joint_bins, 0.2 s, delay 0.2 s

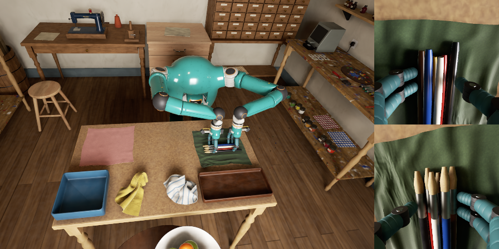R joints 126 32 -89 93 -85 78 88, 480 62 24, 10 0 -99, -99 1 -10, 55, tips 0 -36 145, 12 37 147, -12 37 147. L joints 107 73 -74 119 -92 82 71, 479 182 25, 11 -1 -99, 99 0 11, 52, tips 0 34 145, 12 -35 147, -12 -35 146. Torso joints 372. Base. Camera 1290 -266 1000, -71 14 -69, 13 99 7

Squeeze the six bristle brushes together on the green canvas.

130 129 126 135 120 127 137 111 128 128 128 128 128 128 128 127 128 128 130 128 133 122 126 133 105 128 128 128 128 128 128 128 128 127 128 128 128 128
